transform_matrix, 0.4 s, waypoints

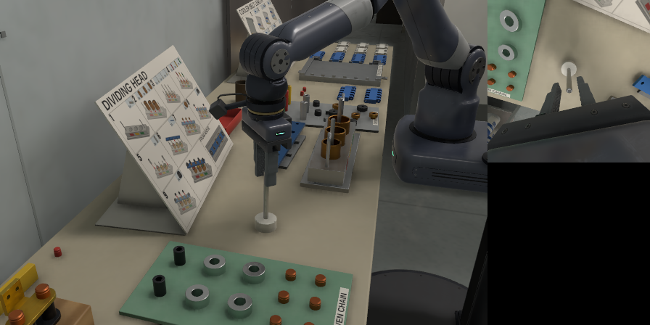R 415 480 120, -1 -1 -100, 64 -77 0, 32. Base. Camera 229 1251 551, 25 -85 -46, -96 -28 -1
matrix: 0.768 0.641 -0.009 0.415 0.641 -0.768 -0.010 0.480 -0.013 0.002 -1.000 0.120; gripper: 0.032
base: 0.000 0.000 0.000

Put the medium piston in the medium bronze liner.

matrix: 0.768 0.641 -0.008 0.415 0.641 -0.768 -0.009 0.480 -0.012 0.002 -1.000 0.106
